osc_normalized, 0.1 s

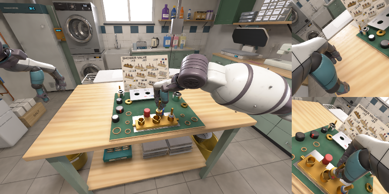R 659 -159 150, 7 3 -100, 96 26 8, 0, tips 21 42 153, 25 68 155, 9 55 80. L 722 318 236, 0 0 -100, -98 18 -1, 75, tips 21 -11 154, 30 -105 155, 6 -106 154. Base. Head -10 33. Camera 239 -15 481, 83 -14 -55, -17 -99 0

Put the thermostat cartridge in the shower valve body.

[0.005, 0.012, -0.004, 0.000, 0.000, 0.000, 1.00, 0.000, 0.000, 0.000, 0.000, 0.000, 0.000, 0.000, 0.000, 0.000, 0.000, 0.000, 0.000, 0.000, 0.000, 0.000, -0.26, 0.000, 0.000, 0.000, 0.000, 0.000, 0.000, 0.000, 0.000, 0.000, 0.000, 0.000, 0.000, 0.000, 0.000]
